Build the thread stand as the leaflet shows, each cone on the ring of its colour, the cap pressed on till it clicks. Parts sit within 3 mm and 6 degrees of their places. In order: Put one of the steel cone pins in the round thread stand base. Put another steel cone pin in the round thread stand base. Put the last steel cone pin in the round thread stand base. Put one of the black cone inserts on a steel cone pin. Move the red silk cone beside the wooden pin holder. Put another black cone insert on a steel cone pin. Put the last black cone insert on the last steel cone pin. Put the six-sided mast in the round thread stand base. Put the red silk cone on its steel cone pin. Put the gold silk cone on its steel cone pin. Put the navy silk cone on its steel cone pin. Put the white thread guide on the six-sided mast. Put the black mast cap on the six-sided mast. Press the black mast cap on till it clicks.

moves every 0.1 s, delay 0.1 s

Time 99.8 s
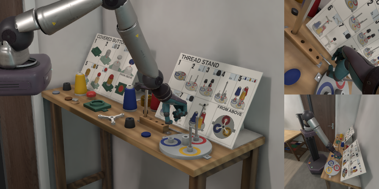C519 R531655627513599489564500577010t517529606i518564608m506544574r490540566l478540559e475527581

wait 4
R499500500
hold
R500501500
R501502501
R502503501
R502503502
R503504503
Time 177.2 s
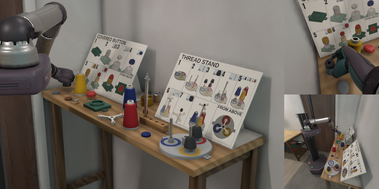C519 R403652770494570571600500508021t515521625i515570625m507544564r490542558l478541552e411554678

R507432489500501500500
R515435478500502500500
R525447464500504500500
R534464452500505500500
R540479444500506500500
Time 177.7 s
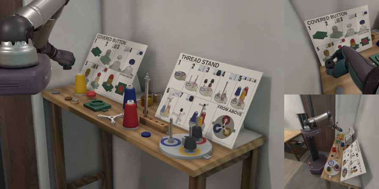C519 R406629765496570571600500506021t515521625i515570625m507545564r490542558l478541552e418534672

R544490440500506500500
R545496438500506500500
R545499437500507500500
R545500436500507500500
R544500436500507500500
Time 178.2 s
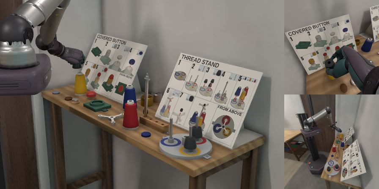C519 R423623743501570571600500499021t515521625i515570625m507545564r490542558l478541552e428520663

R544500437500507500500
R544499437500507500500
R544499437500507500500
R545499437499506500500
R545499437499506500500
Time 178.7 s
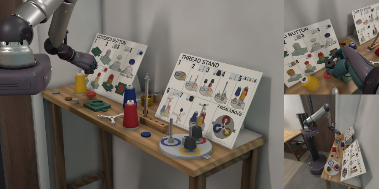C519 R440623719507570571599500489021t515521625i515570625m507545564r490542558l478541552e438513652

R544499437500506500500
R544499437500507499500
R544499437500507500500
R544499437500507500500
R544499437500507500500
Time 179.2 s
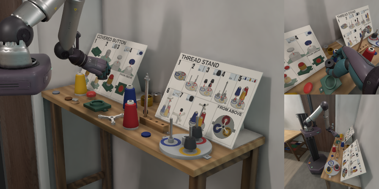C519 R458623695514570570598500481021t515521625i515570625m507545564r490542558l478541552e446508640

R543499436500507500500
R543499437500507500500e517493464
R543499437500507500500
R543500437500507500500
R544500437500507500500
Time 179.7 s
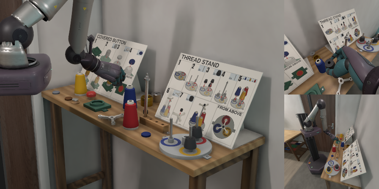C519 R475623671520570569596500472021t515521625i515570625m507545564r490542558l478541552e454505626

R544499437500506499500
R544499437500506500500
R543499437500506499500
R543499437500507500500
R544499436499507500500
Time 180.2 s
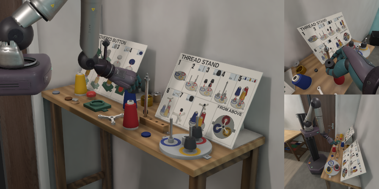C519 R492623648525570567594500465021t515521625i515570625m507545564r490542558l478541552e459503609

R544499436500507500500
R544499436500507500500
R544499436500507500500e502500463
R544499437500507500500e501502466
R542500439499506500500
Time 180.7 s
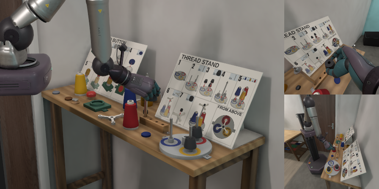C519 R510623624531570564590500456021t515521625i515570625m507545564r490542558l478541552e461503593

R540504443499506500500
R532509453499505500500
R522515467
R512517481500502499500
R505514491
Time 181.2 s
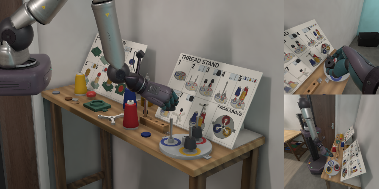C519 R524626603535571561587500450021t515521625i515570625m507545564r490542558l478541552e463506582

hold
hold
hold
hold
hold
hold
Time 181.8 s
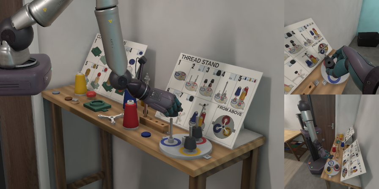C519 R526629601537570561586499449021t515521625i515570625m507545564r490542558l478541552e465510580

hold
hold
hold
hold
R498500501
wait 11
R499500499
R499502498501500501500
R499505498
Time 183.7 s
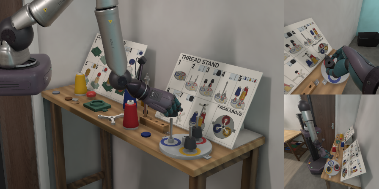C519 R526630601537570561586499449021t515521625i515570625m507545564r490542558l478541552e465510580

R499507498
R499509499500500500500
R499510500
R499513500
R499518500
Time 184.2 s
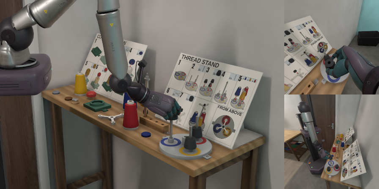C519 R526633601536570561586500449021t515521625i515570625m507545564r490542558l478541552e467512580

R499526499
R499534499
R499538499
R498538500e518538501
R498532500e514532501
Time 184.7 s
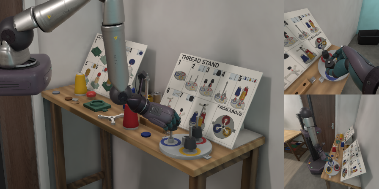C519 R526644601536570562586500449021t515521625i515570625m507545564r490542558l478541552e472522579

R498525500e511525503
R499515500
hold
hold
hold
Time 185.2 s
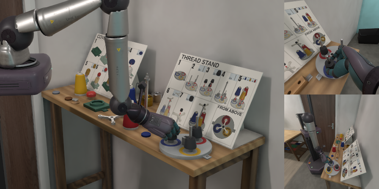C519 R525652601536570561586500449021t515521625i515570625m507545564r490542558l478541552e476531579

hold
Rt500506499i501495499
Rt500502500i500498500
R499499499t500499500i500501500
Rt500497500i500503500
Rt500495500i500505500
Rt500490500i500510500m500499504r500500502l500499502
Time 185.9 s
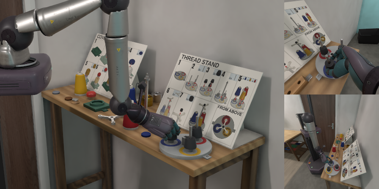C519 R525652601536570561586500449023t515520625i515572625m507545564r490542558l478541552e476531579

Rt500494500i500508500m500500506l500498505
Rm500500506r500499506
Rm499500506l500500503
Rr500499505l501500502
R499499500r500500502
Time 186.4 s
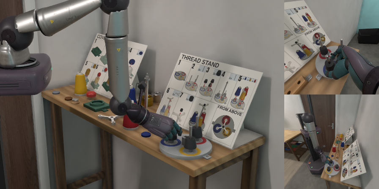C519 R525652601536570561586500449035t514512625i515581625m507544571r490541563l478540557e476531579

R499498500m500500501r500500502l501499502
R499496499
R496489495m500500501
R493480489
R489471486
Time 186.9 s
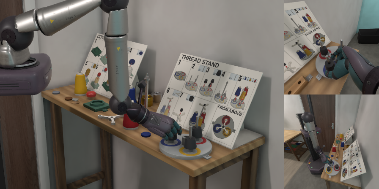C519 R525651601536570561586500449035t514512625i515581625m506544574r490540566l479539559e476530579

R486465487500501500500
R483460498499502501500
R480456512499504502500
R476456529498507503500
R472459543498509503500
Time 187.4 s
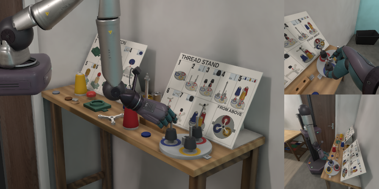C519 R520637599537571560585501447035t514512625i515581625m506544574r490540566l479539559e470517578

R468466552498510504500
R465475557498511505500e473468564
R464484560497511505500
R463491561497512505500
R462496562497512505500
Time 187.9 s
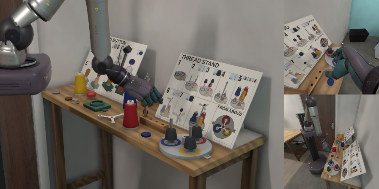C519 R508626619541575552576503436035t514512625i515581625m506544574r490540566l479539559e460502599

R463499561497512505500
R468501559497511505500
R475504555497510504500
R486508544498508503500
R496510531
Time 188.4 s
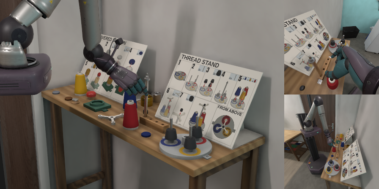C519 R496626642543579543566505425035t514512625i515581625m506544574r490540566l479539559e450499622

R502508518
R504505509
hold
hold
R500500500
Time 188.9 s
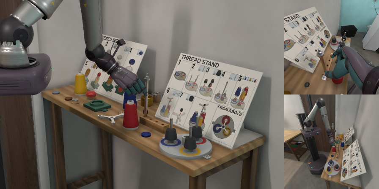C519 R497629648544580541564505423035t514512625i515581625m506544574r490540566l479539559e450502629

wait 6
R499499498
hold
hold
R504503502t500512500i500488500
R508506505
R511509508t500512500i500488500
